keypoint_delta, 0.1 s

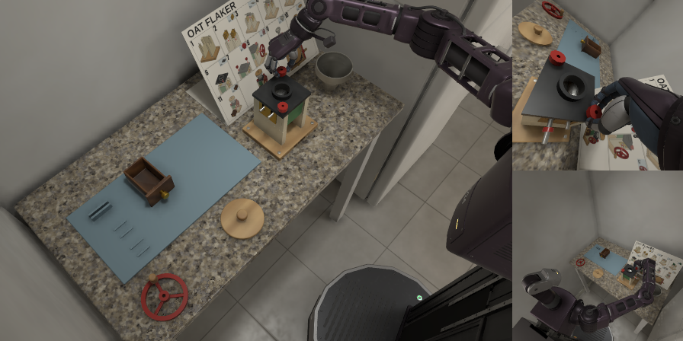R 69 820 779, 0 100 3, -94 1 -35, 19, tips 12 22 104, 20 53 105, 5 54 105, -8 36 47, -18 35 42. Base. Camera 1001, 0 87 50, 100 0 0

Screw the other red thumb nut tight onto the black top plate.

R501501500487500484512499516t501511497i499495499m500495498r500499501l500500500 B500500500
